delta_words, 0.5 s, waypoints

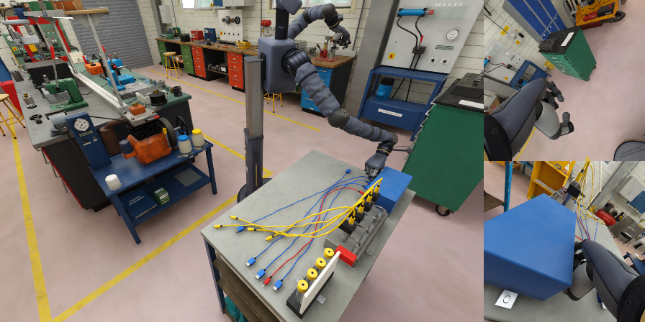R 645 775 859, -5 98 -21, -77 -17 -61, 5, tips 16 32 104, 18 71 109, 6 34 83, -10 41 58, -22 41 52. L 569 262 1444, 0 100 0, -98 0 -19, 13, tips 17 -27 106, 17 -67 107, 6 -43 74, -10 -40 66, -21 -39 60. Base. Camera 807, -3 59 81, 100 4 0

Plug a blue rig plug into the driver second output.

R left 13 down 6 away 7 tipnear 2 tipleft 2 open 3t500498501i500500500m500503498r500499502l501500502 L right 0 open 1t500500500i500500500m500500500r500500500l500500500 B500500500
